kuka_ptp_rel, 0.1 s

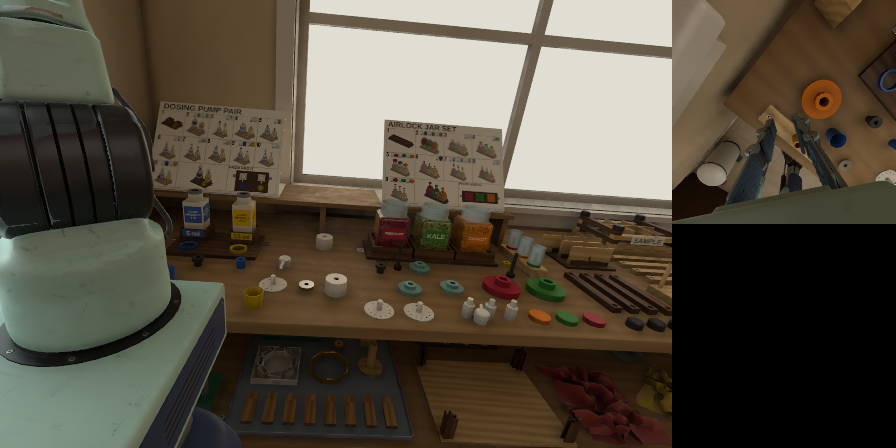R joints -40 31 -3 110 1 39 -21, 393 280 976, 0 -1 -100, 85 -53 1, 30. Torso joints 443. Base. Camera -255 -218 1289, 94 -4 -35, -2 -100 8

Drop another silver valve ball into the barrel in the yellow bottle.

PTP_REL {A1 -0.27, A2 0.66, A3 0.78, A4 0.64, A5 -0.63, A6 -1.21, A7 -1.02}
